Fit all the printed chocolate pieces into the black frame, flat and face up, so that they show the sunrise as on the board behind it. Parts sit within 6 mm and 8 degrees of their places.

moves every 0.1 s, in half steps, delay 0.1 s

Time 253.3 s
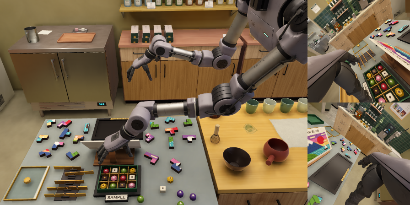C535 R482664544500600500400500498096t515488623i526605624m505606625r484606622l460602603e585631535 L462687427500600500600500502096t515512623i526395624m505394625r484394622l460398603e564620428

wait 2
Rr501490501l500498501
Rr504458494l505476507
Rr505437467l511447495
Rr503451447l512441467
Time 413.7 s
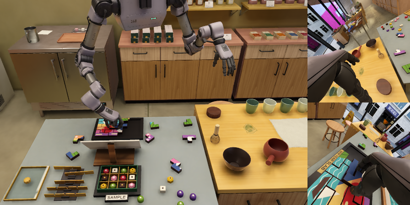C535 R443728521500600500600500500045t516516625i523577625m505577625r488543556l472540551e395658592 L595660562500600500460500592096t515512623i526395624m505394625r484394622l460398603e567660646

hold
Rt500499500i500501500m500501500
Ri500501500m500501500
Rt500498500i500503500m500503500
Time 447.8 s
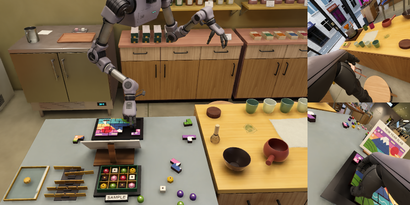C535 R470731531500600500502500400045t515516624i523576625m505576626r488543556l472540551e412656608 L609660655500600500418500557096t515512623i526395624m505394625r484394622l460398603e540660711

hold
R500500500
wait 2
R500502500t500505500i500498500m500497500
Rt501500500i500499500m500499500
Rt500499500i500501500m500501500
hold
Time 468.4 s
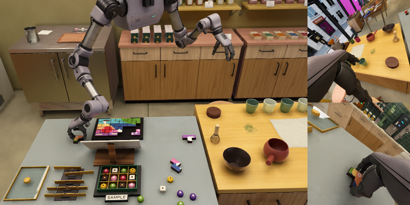C535 R396732504500600500400500507047t515514624i523576626m505576626r489540566l473538559e394650572 L606660606500600500434500575096t515512623i526395624m505394625r484394622l460398603e554660677

Rt501511499i500496499
R500494500i500495500m500495499r500500497
R500486500t500510499i500494499m500494498r500500497l500500498
R500474500l500500498
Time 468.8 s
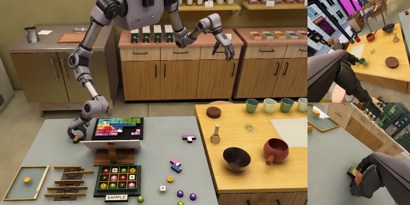C535 R396732504500600500400500507045t515516624i523576625m505576626r489540562l473538556e393650572 L606660606500600500434500575096t515512623i526395624m505394625r484394622l460398603e554660677

R500466500r500500497l500500498
R500472500
R500480500r500501497l500501498
R508486501500494500500
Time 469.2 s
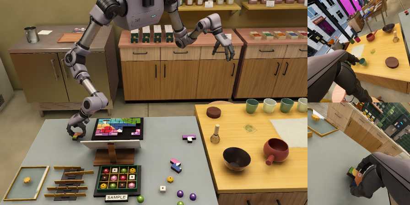C535 R395726504500600500400500507045t515515624i523576625m505575625r489540559l473538554e389646571 L606660606500600500434500575096t515512623i526395624m505394625r484394622l460398603e554660677

R514486502500484500500
R522492506500472500500r500501499l500501498
R529498508500464500500
R534502509500460500500
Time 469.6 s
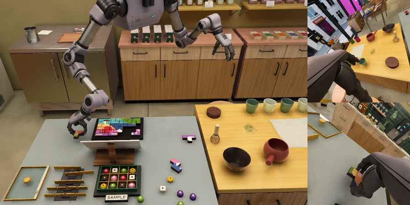C535 R399723504500600500400500493045t515515624i523576625m505575625r488541557l472539552e388647575 L606660606500600500434500575096t515512623i526395624m505394625r484394622l460398603e554660677

R533500507500462500500r500501499l500501499
R533500507500462500500
R533500507499460498500
R534500509499460498500
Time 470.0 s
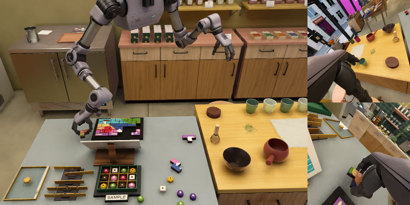C535 R406724506500600500406500465045t515515624i523576625m505575625r488542556l472540550e389648582 L606660606500600500434500575096t515512623i526395624m505394625r484394622l460398603e554660677

R533500507500462500500
R533500507500460500500
R533502507500460500500
R532500509499460498500
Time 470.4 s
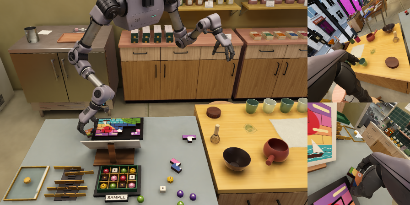C535 R413724508500600500420500441045t515515624i523576625m505575625r488543556l472540550e390649588 L606659606500600500434500575096t515512623i526395624m505394625r484394622l460398603e554660677

R533500507499460498500
R534500509500460500500
R534500509500462500500
R533500507500462500500
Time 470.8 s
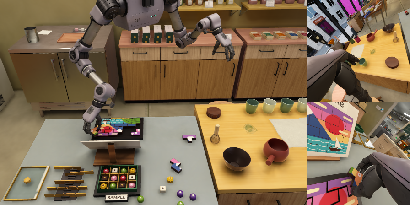C535 R420724509499600500440500420045t515515624i523576625m505575625r488543556l472540550e390649593 L606660606500600500434500575096t515512623i526395624m505394625r484394622l460398603e554660677

R532500506499460498500
R533500507499460498500
R534500509502460499500
R534500509502462499500
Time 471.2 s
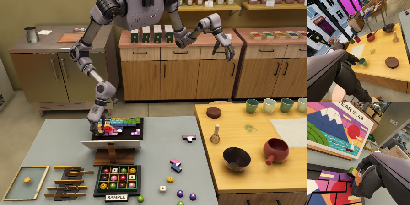C535 R426724511500600500464500407045t515515624i523576625m505575625r488543556l472540550e389648597 L606660606500600500434500575096t515512623i526395624m505394625r484394622l460398603e554660677

R533498507500462500500
R532500509499460498500
R533500507499460498500
R532500506500462500500
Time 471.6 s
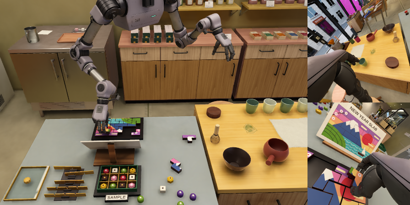C535 R434724513500600500492500400045t515515624i523576625m505575625r488543556l472540550e389648599 L606660606500600500434500575096t515512623i526395624m505394625r484394622l460398603e554660677

R533500507500462500500
R533500507502460499500
R533500507502460499500
R532498506500460500500
